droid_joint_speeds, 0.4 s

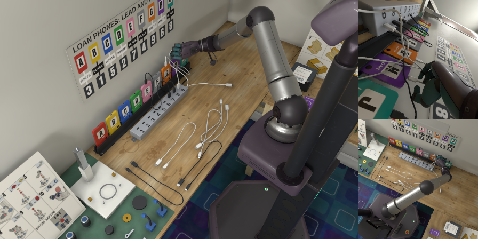R joints 30 63 7 75 -89 -67 -36, 731 -95 182, 95 15 -25, -15 99 3, 10, tips 18 29 106, 18 64 108, 6 43 74, -10 41 66, -21 39 59. Torso joints 685. Base. Camera -175 811 1168, 45 -47 -76, -72 -69 0

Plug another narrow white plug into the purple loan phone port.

[0.01, 0.01, 0.01, -0.01, 0.01, -0.02, 0.03, 0.95, 0.000, 0.013, 0.000, 0.000, -0.011, 0.000, 0.000, 0.000, 0.000, 0.000, 0.000, 0.000, 0.000, 0.000, 0.000, 0.000, 0.000, 0.000, 0.000]
